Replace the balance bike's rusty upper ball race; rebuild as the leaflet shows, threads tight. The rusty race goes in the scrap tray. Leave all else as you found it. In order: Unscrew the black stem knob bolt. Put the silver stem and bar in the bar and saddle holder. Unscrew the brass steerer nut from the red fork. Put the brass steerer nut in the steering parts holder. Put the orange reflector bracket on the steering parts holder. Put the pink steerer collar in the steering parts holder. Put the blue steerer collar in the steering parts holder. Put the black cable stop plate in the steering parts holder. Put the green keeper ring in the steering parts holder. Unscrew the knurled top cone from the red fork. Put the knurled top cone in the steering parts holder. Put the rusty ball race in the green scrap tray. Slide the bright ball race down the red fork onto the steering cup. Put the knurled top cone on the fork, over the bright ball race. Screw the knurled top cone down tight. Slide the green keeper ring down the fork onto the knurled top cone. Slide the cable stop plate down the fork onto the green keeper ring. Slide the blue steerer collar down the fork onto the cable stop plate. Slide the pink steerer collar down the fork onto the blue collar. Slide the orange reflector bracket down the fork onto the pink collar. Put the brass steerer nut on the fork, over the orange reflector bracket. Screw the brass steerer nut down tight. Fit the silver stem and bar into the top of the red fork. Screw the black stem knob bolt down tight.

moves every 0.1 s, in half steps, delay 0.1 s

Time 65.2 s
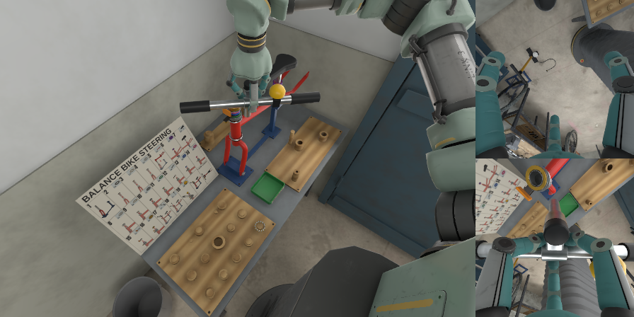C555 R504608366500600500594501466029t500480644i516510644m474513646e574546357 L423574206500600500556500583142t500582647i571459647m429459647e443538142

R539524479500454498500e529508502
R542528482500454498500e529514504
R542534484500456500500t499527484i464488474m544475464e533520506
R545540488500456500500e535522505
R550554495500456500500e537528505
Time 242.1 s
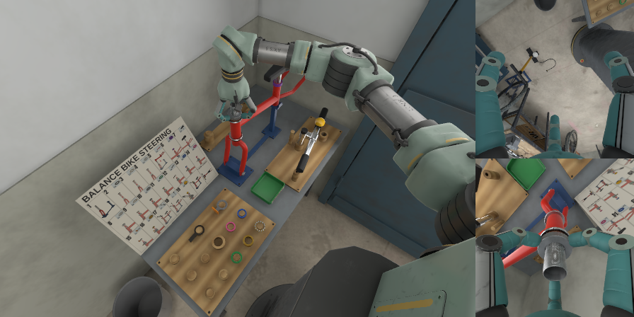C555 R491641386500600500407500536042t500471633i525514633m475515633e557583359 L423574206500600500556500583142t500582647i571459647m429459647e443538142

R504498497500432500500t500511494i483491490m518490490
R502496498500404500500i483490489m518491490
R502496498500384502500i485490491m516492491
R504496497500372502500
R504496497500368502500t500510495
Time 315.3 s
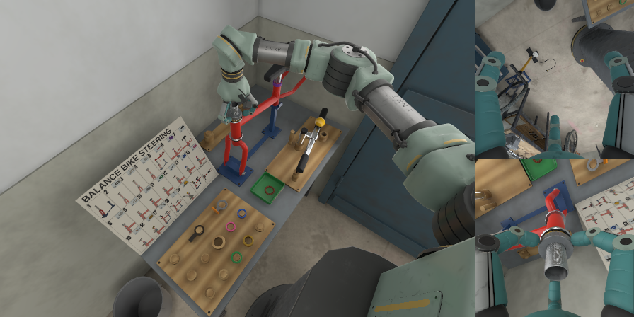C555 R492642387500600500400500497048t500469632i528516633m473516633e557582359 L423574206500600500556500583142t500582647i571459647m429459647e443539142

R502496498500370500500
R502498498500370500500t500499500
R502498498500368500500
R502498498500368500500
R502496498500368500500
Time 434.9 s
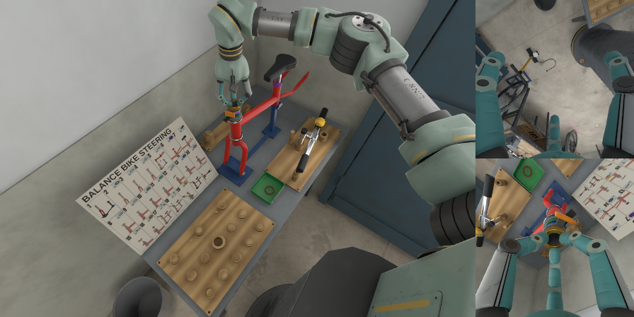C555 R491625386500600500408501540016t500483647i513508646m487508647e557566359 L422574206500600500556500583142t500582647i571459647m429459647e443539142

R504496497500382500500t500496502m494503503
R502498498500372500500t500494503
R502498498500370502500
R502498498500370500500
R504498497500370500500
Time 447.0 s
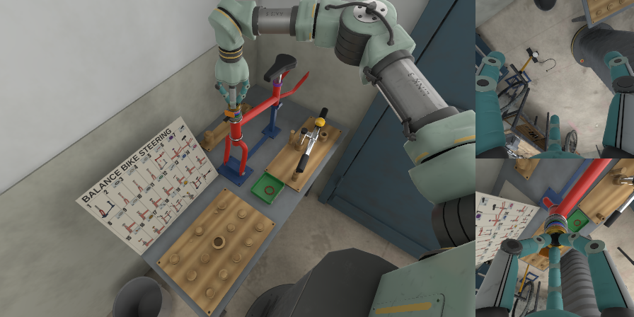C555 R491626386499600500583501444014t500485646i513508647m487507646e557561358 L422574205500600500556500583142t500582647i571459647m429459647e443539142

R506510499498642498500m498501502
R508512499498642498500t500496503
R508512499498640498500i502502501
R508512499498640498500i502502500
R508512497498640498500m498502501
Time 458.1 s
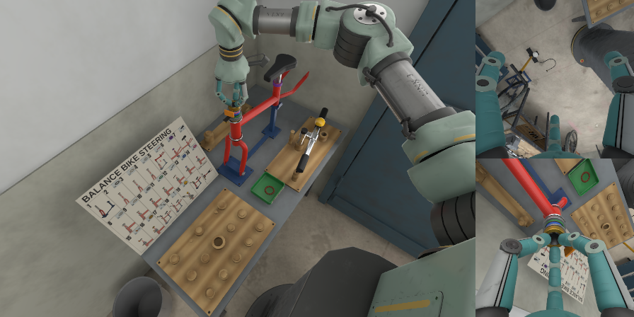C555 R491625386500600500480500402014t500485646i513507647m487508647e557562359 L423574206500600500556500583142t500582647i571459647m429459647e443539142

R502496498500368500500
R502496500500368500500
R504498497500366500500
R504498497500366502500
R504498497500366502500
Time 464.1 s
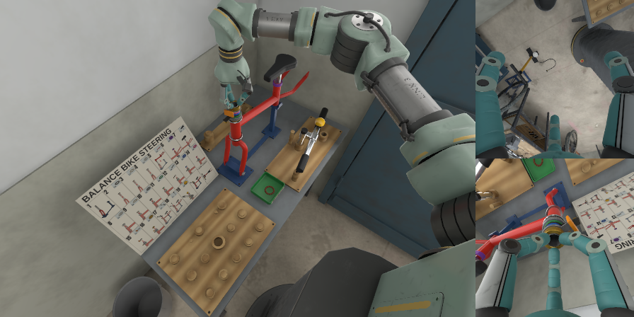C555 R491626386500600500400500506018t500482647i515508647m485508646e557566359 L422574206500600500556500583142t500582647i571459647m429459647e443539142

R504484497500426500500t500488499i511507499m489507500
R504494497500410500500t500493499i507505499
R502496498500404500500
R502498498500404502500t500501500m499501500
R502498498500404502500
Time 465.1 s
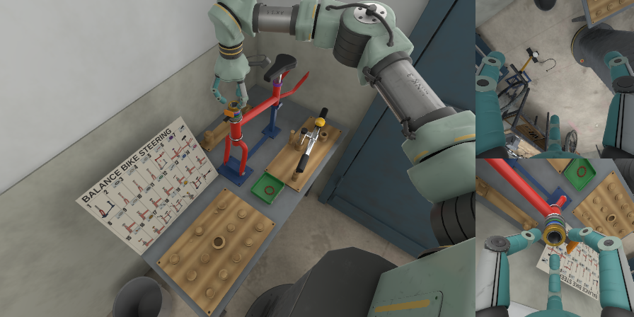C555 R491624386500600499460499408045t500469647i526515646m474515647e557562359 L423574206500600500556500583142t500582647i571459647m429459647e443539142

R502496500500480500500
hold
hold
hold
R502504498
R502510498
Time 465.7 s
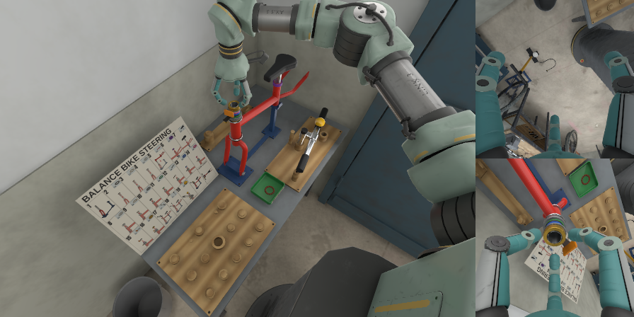C555 R491624386500600499476499403045t500469647i526516646m474515647e557561358 L423574206500600500556500583142t500582647i571459647m429459647e443539142

R502520498
R504522497
R504522497
R504518497
R502510498
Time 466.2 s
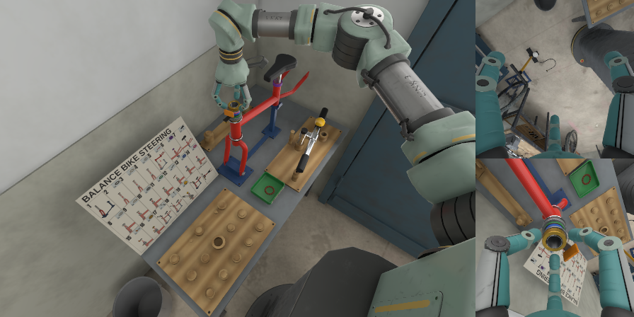C555 R491628386501600499476499403045t500469647i526516646m474515647e557564359 L422574206500600500556500583142t500582647i571459647m429459647e443539142

hold
hold
Rt500504500i497498500m504498500
Rt500511500i490494500m510495500
Rt500508498i491494497m510494497
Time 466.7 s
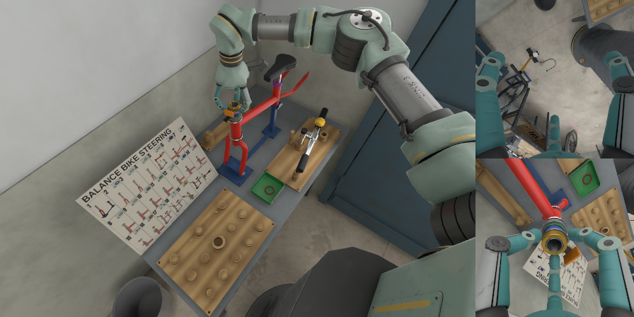C555 R491629386500600499476499403042t500471647i525515646m475514647e557565359 L423574206500600500556500583142t500582647i571459647m429459647e443539142

Rt500502500i499499500m502499500
Rt500507497i493496497m509495496
Rt500520492i478488489m523487488
Rt500529485i467481478m534480477
hold
Rm533481477
Rt500529484i467480477m535480475
Ri467480476m535480474
Rt500530482i465479474m536479472
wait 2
R503496496500512500500
R503496496500526500500
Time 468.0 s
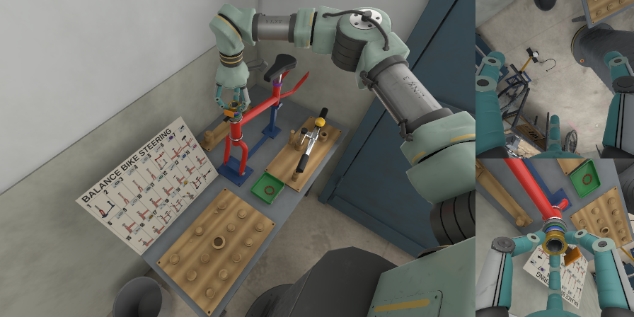C555 R491630386500600499476499403030t500477646i519512646m480512646e557565359 L423574206500600500556500583142t500582647i571459647m429459647e443539142

R503496496502538500500
R503496496500542500500
R503496496500542500500
R504496497500542500500
R503496496500542500500
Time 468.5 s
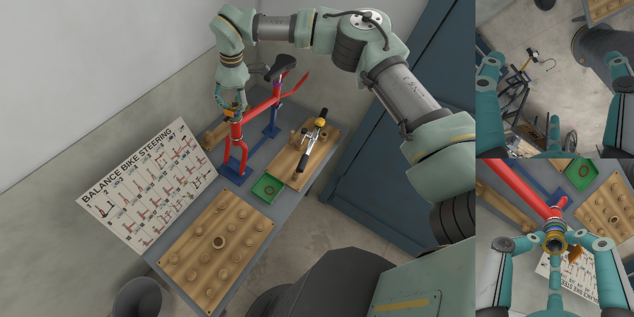C555 R491630386500600500453500412030t500477646i520511646m481512646e557565359 L423574206500600500556500583142t500582647i571459647m429459647e443539142

R503496496500544500500
R503496496500542500500
R501496496500540500500
R503496496500528500500
Rt500530483m535477472
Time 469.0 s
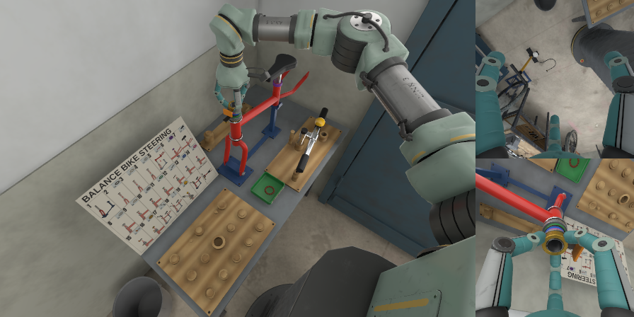C555 R491630386500600499429500430030t500477646i520511646m481513646e557566359 L422574206500600500556500583142t500582647i571459647m429459647e443539142

hold
hold
Rt500523488i471485482m528481481
Rt500508497i489494496m510493496
Rt500499500i501500500m500501500
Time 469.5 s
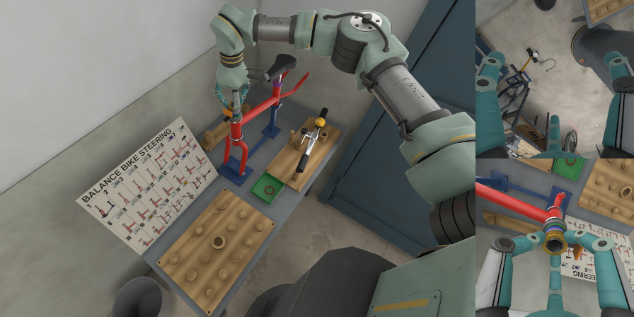C555 R491630386500600499424500435030t500477646i520511646m481513646e557566359 L422574206500600500556500583142t500582647i571459647m429459647e443539142

Rt500498500i502501500m499501500
Rt500497500i503501500m498502500
R502498498i502501500
hold
Rm500500499
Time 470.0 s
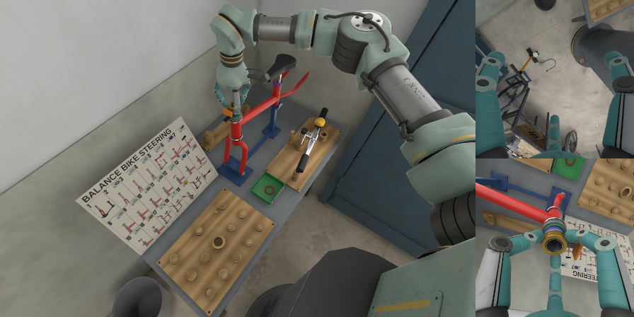C555 R492629386500600499424500435038t500473646i523513646m477515647e557566359 L423574206500600500556500583142t500582647i571459647m429459647e443539142

hold
R502496498500490500500i501501500m499500500
R504496497500472500500t500499500m498500500
R504496497500436500500t500498500
R504498499502406502500i501501500
R502498500502410502500
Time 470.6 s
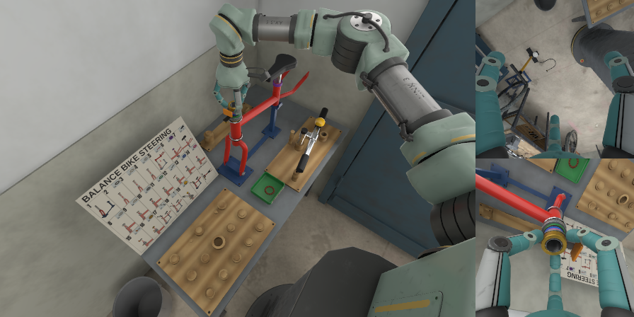C555 R492629386500600499435500424040t500472646i524514646m476515646e557566359 L423574206500600500556500583142t500582647i571459647m429459647e443539142

R502496500500436500500
R502496498500468500500
Rm499500500
hold
R504498497500500500500t500503500i497499500m503498500
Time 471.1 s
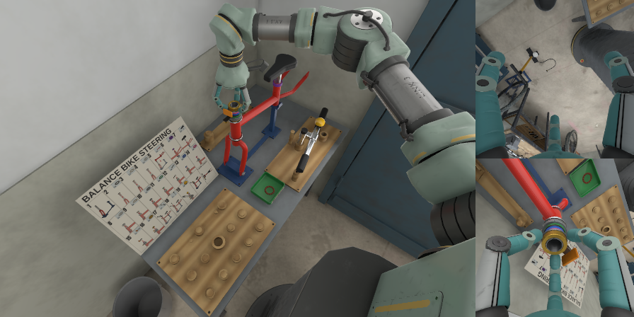C555 R491629386500600500474500403041t500471646i525514646m476515646e557565359 L423574206500600500556500583142t500582647i571459647m429459647e443539142

Rt500505500i497498500
Rt500508498i490494497m510494497
Rt500502500i498499500m502499500
R502498498t500499500m499500500
Rt500512496i487493494m514491494
Rt500524489i473484483m528483483
Rt500527486i469482479m532481479
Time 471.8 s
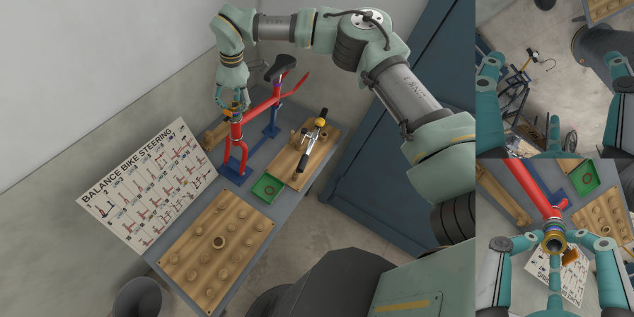C555 R491629386500600500474500403034t500475646i521512646m478513646e557565359 L423574206500600500556500583142t500582647i571459647m429459647e443539142

Rt500521489i475485485m526485484
Rt500524488i473483482m529483481
Rt500526486i469482479m532482478
Rt500529484i467480475m535480474
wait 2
R502496498500514500500
R502496498500528500500
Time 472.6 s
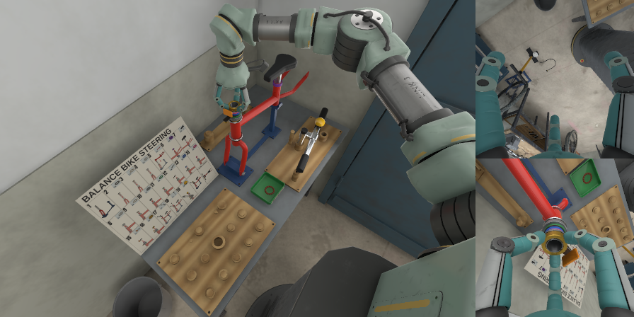C555 R492630386500600500474500404030t500477646i519512645m480512646e557565359 L423574206500600500556500583142t500582647i571459647m429459647e443539142

R502496498500538500500
R504496497500540500500t500524488i471484482m528481481
R504496497500542500500t500523488i471486482m526481482
R504496497500542500500t500526485i467485478m528478478
R504496497500542500500t500529483i464483474m531476474
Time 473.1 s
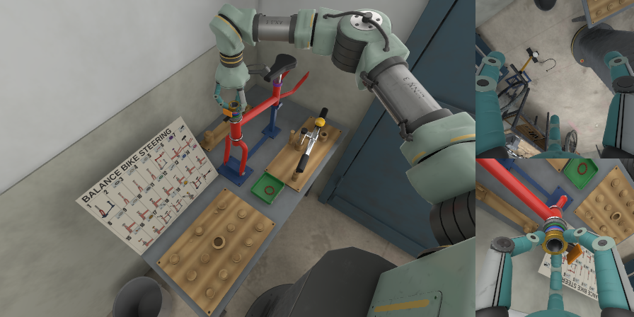C555 R491630386500600500448500414030t500477646i521509645m482514645e557565359 L422574206500600500556500583142t500582647i571459647m429459647e443539142

R504496497500542500500
R504496497500542500500
R504496497500540500500t500528484i464483475
R504496497500530500500
hold
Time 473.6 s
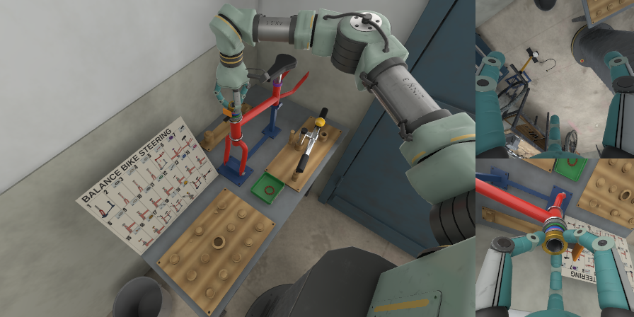C555 R491630386500600500425500434030t500477645i521509645m482514645e557566359 L422574206500600500556500583142t500582647i571459647m429459647e443539142

Ri463484474m531475475
hold
hold
Rt500515493i479492490m517486490
Rt500499500i500499500m501500500
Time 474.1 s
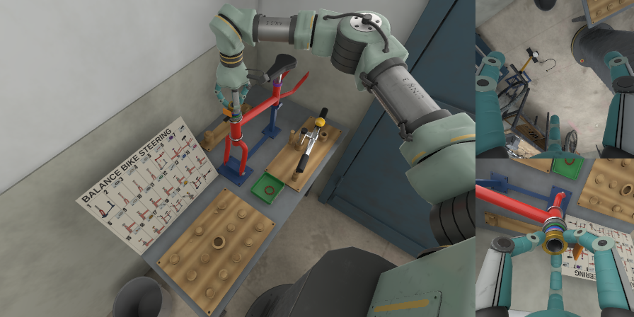C555 R491630386500600500422500437030t500477645i521510645m482514645e557566359 L422574206500600500556500583142t500582647i571459647m429459647e443539142

Rt500498500i501500500m499501500
Rt500497500i502501500m498501500
hold
R502498498
R502498498500494500500t500501500i501500500
R502498498500482500500t500501500
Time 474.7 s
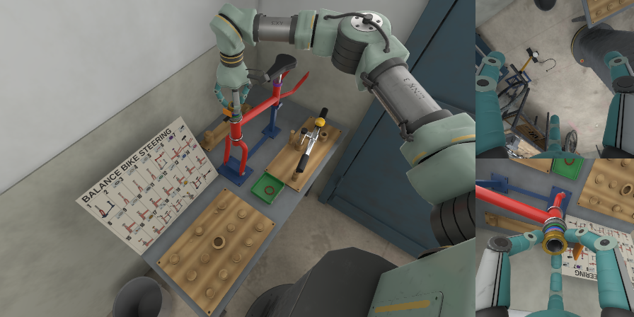C555 R492629386500600500422500437036t500474646i523511646m479516646e557566359 L423574206500600500556500583142t500582647i571459647m429459647e443539142

R502498498500456500500
R502496498500422500500
R502496498500412500500m501500499
R502496498500426500500
R502496498500454502500
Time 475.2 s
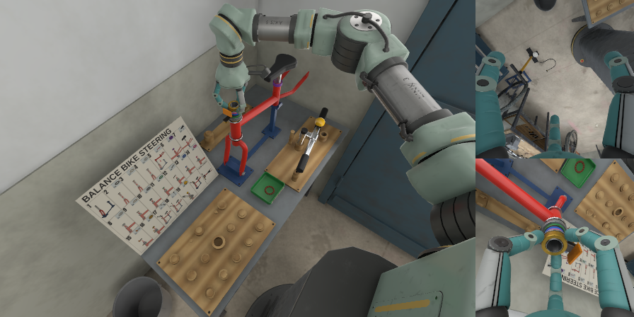C555 R492630386500600499450500413037t500474646i524511646m478515646e557565359 L423574206500600500556500583142t500582647i571459647m429459647e443539142

hold
R504498497
hold
Rt500498501i496501501m500497502
hold
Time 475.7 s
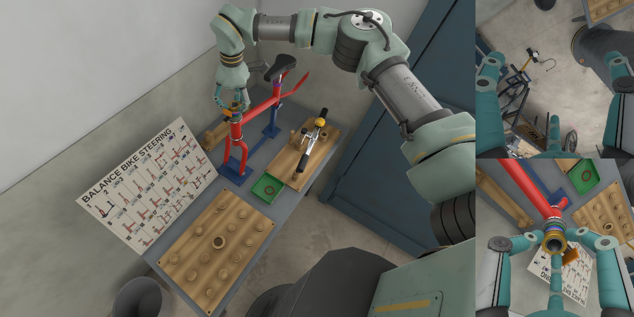C555 R491629386500600500469499405036t500474646i524511646m479515645e557565359 L423574206500600500556500583142t500582647i571459647m429459647e443539142

Ri496500501m501496501
Ri499501500m504496500
Rt500506498i492496497m508495497
Rt500518492i478488487m522487487
Rt500528486i467481477m533481476
Rt500521490i473485483m527484482
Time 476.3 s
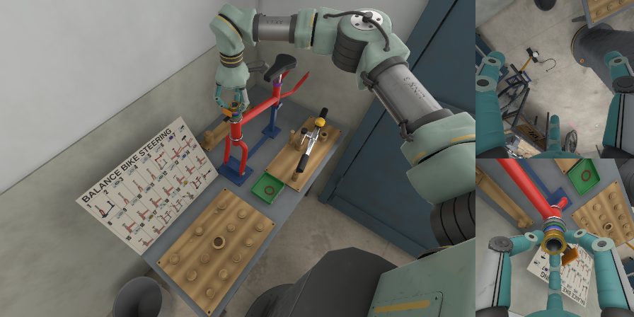C555 R491630386500600499469499405031t500475646i520511646m480512646e557565359 L422574206500600500556500583142t500582647i571459647m429459647e443539142

Rt500520491
Rm526484483
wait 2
R504496499500514500500
R504496499500528500500
R504496499500538500500e488496498
R504496499500542500500t500523489i469484480m529481480
R504496497500542500500t500525487i465483476m531479476
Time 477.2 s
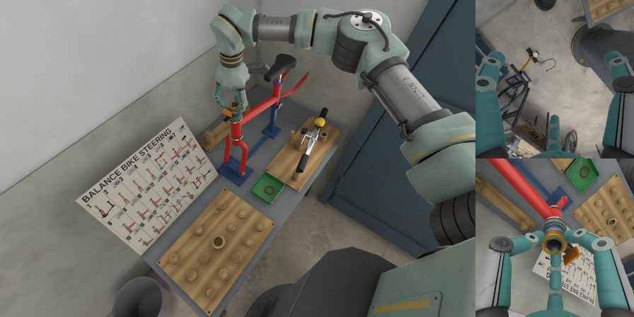C555 R491630386500600499458499409030t500476645i521510646m482513646e557565359 L422574206500600500556500583142t500582647i571459647m429459647e443539142

R504496497500542500500t500528485i462483473m533476473
R504496497500534500500i462483472
R504494497500526500500i461484472
R504494497500518500500m532475473
R504494497500516500500
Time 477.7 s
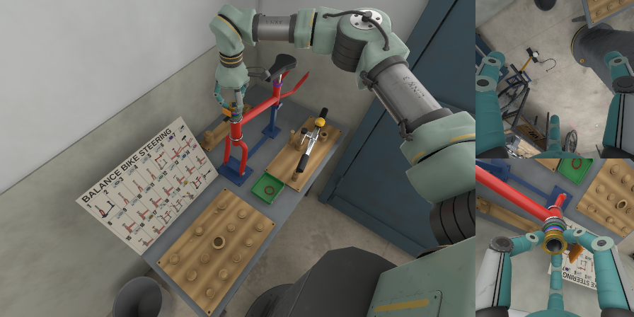C555 R491630386500600500435500424030t500476645i521509646m483514646e557565359 L422574206500600500556500583142t500582647i571459647m429459647e443539142

R504496497500516500500
R504496497500516500500
R506494497500516500500i461485472m531474473
R504494497500516500500
R504496497500516500500
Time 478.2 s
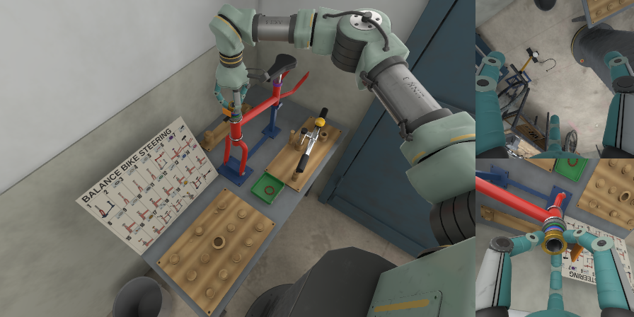C555 R491630386500600500427500431030t500476645i520510646m482513646e557565359 L422574206500600500556500583142t500582647i571459647m429459647e443539142

R504496497500516500500
R504494497500514500500
R504494497500514500500
hold
hold
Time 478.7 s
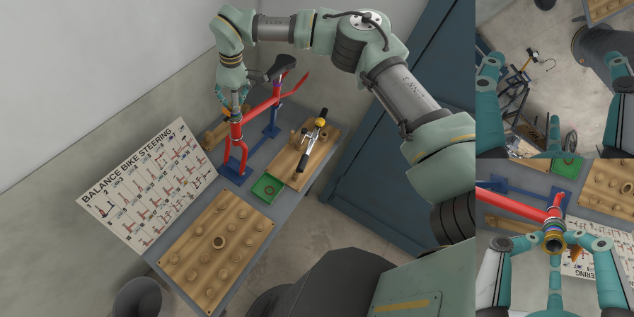C555 R491630386500600499421500439030t500476645i519511646m481512646e557565359 L422574206500600500556500583142t500582647i571459647m429459647e443539142

hold
Rt500522489i470486481m527481482
Rt500508497i489496495m510493495
Rt500499500i501500500m499500500
R504496499t500498500i502501500m499501500
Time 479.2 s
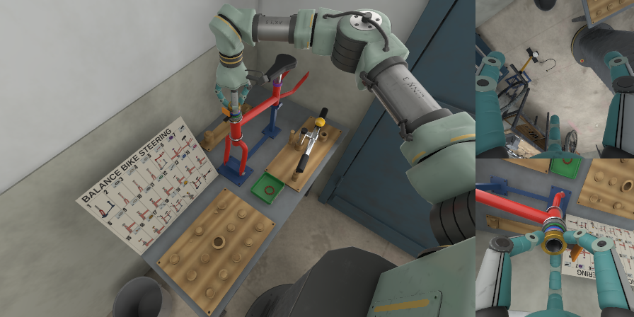C555 R491630386500600500420500441031t500476645i520511646m480513646e557565359 L422574206500600500556500583142t500582647i571459647m429459647e443539142

R504496499500502500500t500497500i502501500m498500500
hold
R502498498500500500500t500499500
R502498498500488500500t500502500m500499499
R502498498500474500500t500502500m501499499
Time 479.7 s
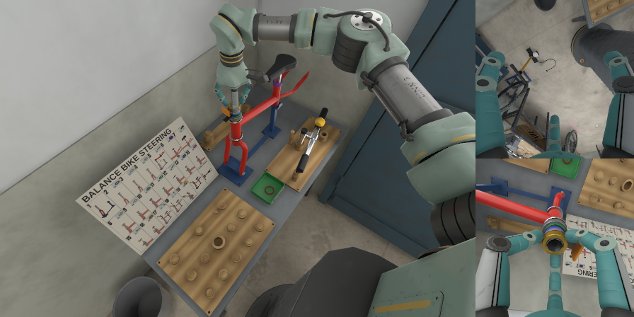C555 R491629386500600499419500441037t500472646i523512646m478514647e557565359 L423574206500600500556500583142t500582647i571459647m429459647e443539142

R504498497500446500500
R504498497500422500500m501500500
R504498497500424500500
R502498498500444500500
R502496498500470502500
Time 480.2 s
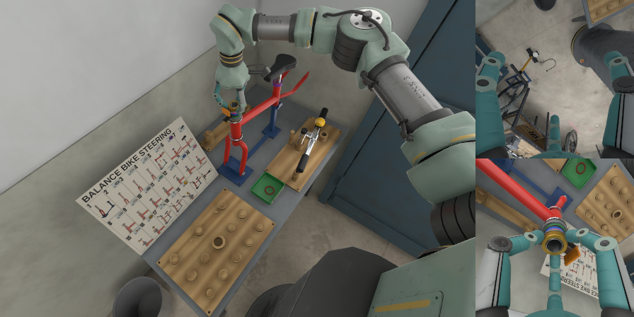C555 R492629386500600499451500413036t500474646i523513646m477514646e557565359 L423574206500600500556500583142t500582647i571459647m429459647e443539142

hold
hold
Rt500498501i497499501m503498501
Rm503497500
Ri496498500m500499500
Rt500505499i493496497m507495497
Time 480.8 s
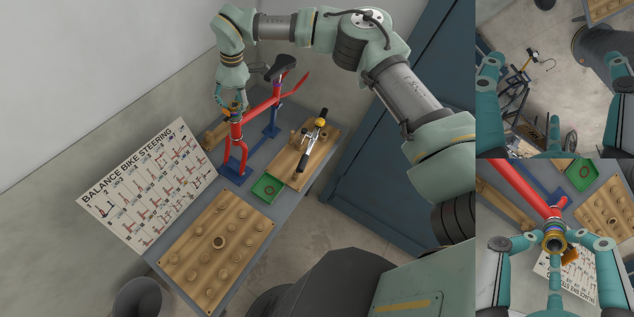C555 R491629386500600499460499409036t500472647i522512647m479513647e557564359 L423574206500600500556500583142t500582647i571459647m429459647e443539142

Rt500518493i478488488m522487488
Rt500528486i467481476m534480476
Rt500529483i464480471m537479471
Rt500528484i464480472m536479472
hold
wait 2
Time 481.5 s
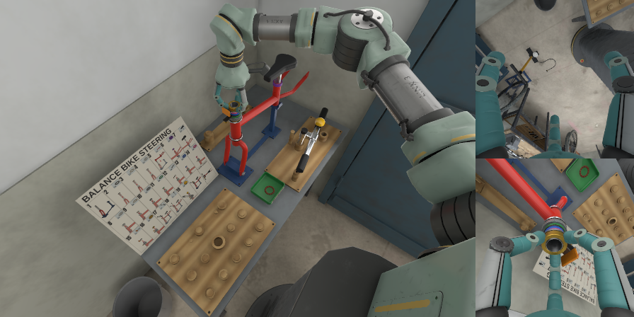C555 R491630386499600499459499409030t500476645i520511646m481512646e557565359 L423574206500600500556500583142t500582647i571459647m429459647e443539142

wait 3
R504496499502514498500
R504496499502528498500
R504496497500540498500
R504496497500542500500
R506496497500542500500t500527485i462484473m533476472
R506496497500542500500
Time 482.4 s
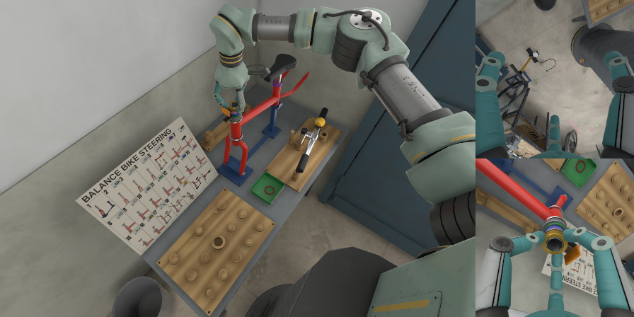C555 R491630386500600500446500416030t500476645i522509646m483514646e557565359 L422574206500600500556500583142t500582647i571459647m429459647e443539142

R506494497500534500500i460487473m530473473
R504494497500526500500i459488472m529471473
R502496498500518500500i460490473m529469472
R502496500500516498500
R502494500500516498500i460493474m529467472
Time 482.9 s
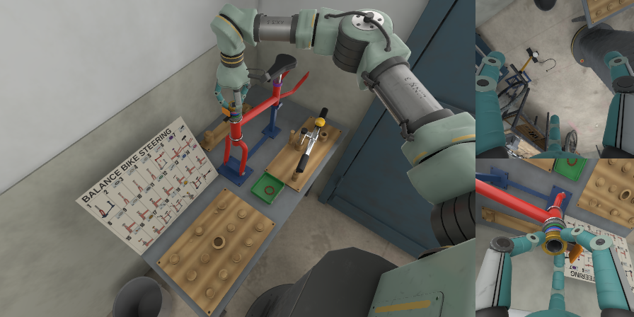C555 R492630386499600500427499432030t500477645i521505645m484518646e558566359 L423574206500600500556500583142t500582647i571459647m429459647e443539142

R502494500500516498500i459494474m528466472
R502494500500524500500
R502494500500532500500t501526486i459496474m527464471
R502494500500528500500
Rt501526486i459498474m526462471
